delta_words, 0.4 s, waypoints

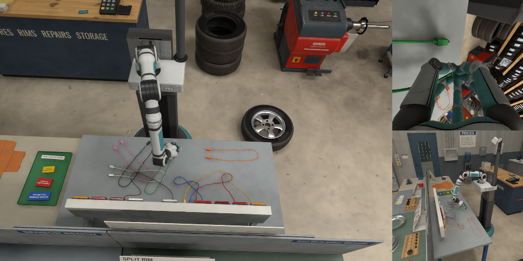R -79 1471 832, 28 64 71, 74 -62 26, 7, tips 0 -17 145, 7 -5 141, 6 6 140, -5 7 140, -16 2 143. Base. Camera 2393, 3 84 54, 100 -4 0

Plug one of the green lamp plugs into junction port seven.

R left 2 up 7 near 5 cw 6 close 7t500518489i485508488m490487488r510486489l526498483 B500500500
